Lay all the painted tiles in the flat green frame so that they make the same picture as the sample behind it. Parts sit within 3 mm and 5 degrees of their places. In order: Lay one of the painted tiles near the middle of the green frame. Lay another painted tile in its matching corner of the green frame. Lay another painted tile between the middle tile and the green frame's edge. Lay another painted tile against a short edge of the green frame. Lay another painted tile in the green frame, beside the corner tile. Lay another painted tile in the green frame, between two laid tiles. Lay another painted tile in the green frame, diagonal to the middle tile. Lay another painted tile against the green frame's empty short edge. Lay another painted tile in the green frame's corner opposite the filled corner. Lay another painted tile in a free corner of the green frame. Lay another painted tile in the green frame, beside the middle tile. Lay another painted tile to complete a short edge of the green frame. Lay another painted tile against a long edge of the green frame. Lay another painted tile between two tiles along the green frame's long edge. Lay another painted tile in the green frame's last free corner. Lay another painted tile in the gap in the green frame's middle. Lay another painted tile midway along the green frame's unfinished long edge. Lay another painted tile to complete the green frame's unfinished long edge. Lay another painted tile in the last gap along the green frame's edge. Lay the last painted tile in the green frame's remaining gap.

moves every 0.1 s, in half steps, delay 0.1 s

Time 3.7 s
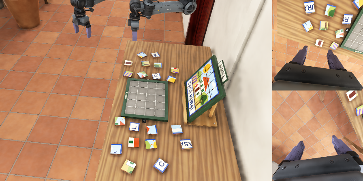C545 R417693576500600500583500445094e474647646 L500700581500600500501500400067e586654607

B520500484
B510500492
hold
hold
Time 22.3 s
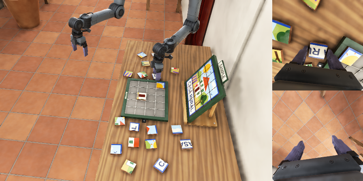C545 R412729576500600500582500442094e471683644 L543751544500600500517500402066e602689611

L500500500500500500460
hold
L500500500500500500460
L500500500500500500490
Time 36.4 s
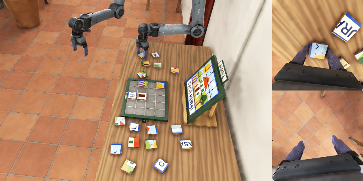C545 R412729576500600500582500442094e471683644 L519751604500600500564500423067e609689599

hold
L500500500500500500460
L500500500500500500490
L500498500500500500490
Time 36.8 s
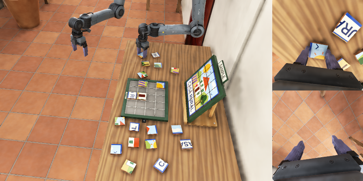C545 R412729576500600500582500442094e471683644 L519751604500600500564500423054e609689599

L500486500500500500490
L501474497500502500500
L505468485500510500500
L508466471500520500500
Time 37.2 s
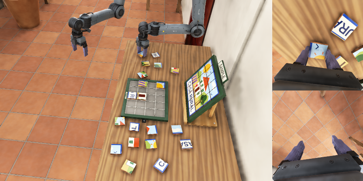C545 R411729576500600500582500442094e471683644 L520746602500600500562500421054e610689599

L515470445500536500500
L521478421500554500500
L526486402500568500500
L530492390500574500500
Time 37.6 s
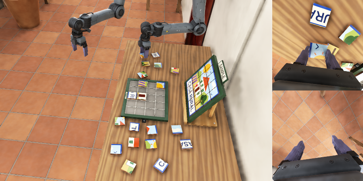C545 R412729576500600500582500442094e471683644 L523741589500600501534501406054e612688605

L533496386497576499500
L533498386497578499500
L531500387497578499500
L529500388498578501500
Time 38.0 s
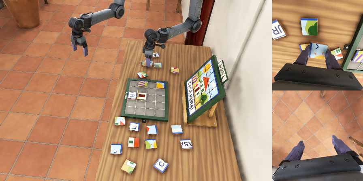C545 R412729576500600500582500442094e471683644 L531741564500600501475501403054e606688614

L530500385498578501500
L530498385499576498500
L530498383499576498500
L528498384498578501500
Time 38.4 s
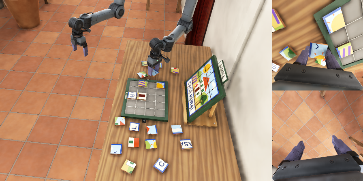C545 R412729576500600500582500442094e471683644 L539741535501600501420501440054e587690607

L529500386498578501500
L529502388498576501500
L526504402498564501500
L520506426500550500500
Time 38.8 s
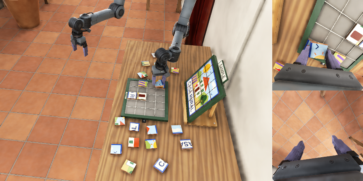C545 R412729576500600500582500442094e471683644 L545742511500600500400500492054e580689588

L514510454500534500500
L507508474498518501500
L503506490
L499504498500502500500
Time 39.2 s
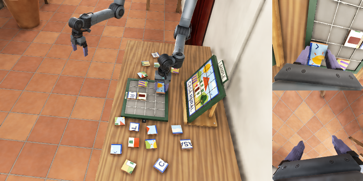C545 R412729576500600500582500442094e471683644 L548743504500600500400500509054e582687581

hold
hold
hold
L500508500
L499516503500502500500
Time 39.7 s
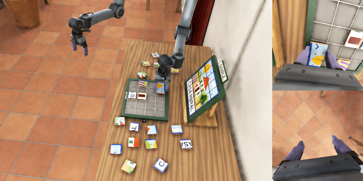C545 R412729576500600500582500442094e471683644 L547744504500600500400500509054e582687580

L501516502
L500514500
L499512498
L500506500500500500513
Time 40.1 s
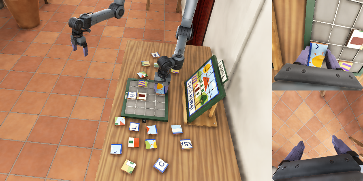C545 R412729576500600500582500442094e471683644 L547748504500600500401500510054e585687579

L498504501
L498504501500500500500
hold
hold
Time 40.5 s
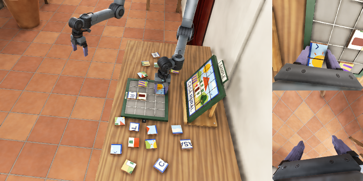C545 R412729576500600500582500442094e471683644 L548748504500600500400500510055e585687579

hold
L500498500
L500484500
L501472502500498500500
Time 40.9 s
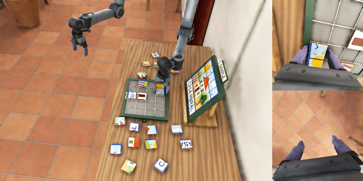C545 R412729576500600500582500442094e471683644 L547748505500600500400500510067e584687580

L503472507500488500500
L508478516500474500500
L519484531500452500500
L524490546500432500500
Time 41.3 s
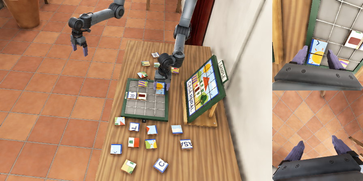C545 R411729576500600500582500442094e471683644 L549742507500600500400500494067e581688587

L529494557502416499500
L530496561502406499500
L533500562499404498500
L534502564499402498500
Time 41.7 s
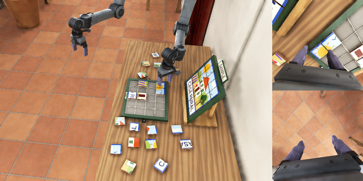C545 R411729576500600500582500442094e471683644 L555740520500600500425500434067e586690604

L534500564500402500500
L533500562500402500500
L533502562500402500500
L533500562500404500500
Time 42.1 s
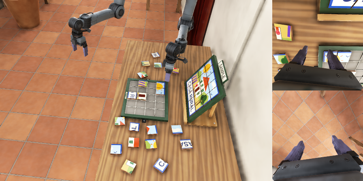C545 R412729576500600500582500442094e471683644 L562741532500600500483500401067e593689616

L534500564501404502500
L533502562503402501500
L533502562502402499500
L532500560500406500500
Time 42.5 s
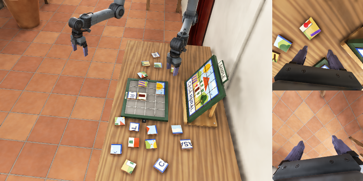C545 R412729576500600500582500442094e471683644 L570741548500600501563501423067e606683634

L529502553500418500500
L521504543500434500500
L513502527500458500500
L507502512500478500500
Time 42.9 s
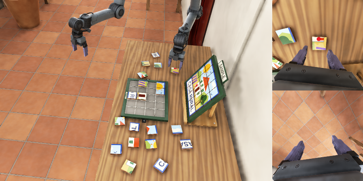C545 R412729576500600500582500442094e471683644 L576741559500600500595500470067e613677642

L502504506
hold
hold
hold
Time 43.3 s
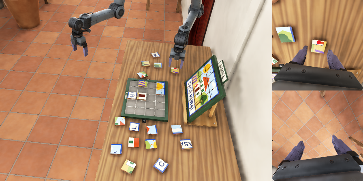C545 R412729576500600500582500442094e471683644 L576741561500600500597500476067e613676643

L503520501500496500500
L504538500500494500500
L504540500500496500500
L503534501500498500500
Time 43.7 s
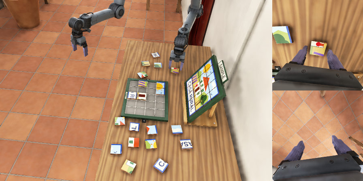C545 R412729576500600500582500442094e471683644 L577748561500600500598500479067e612677643

L501522502
L500510500500500500460
L499504498500500500460
L500502500500500500460
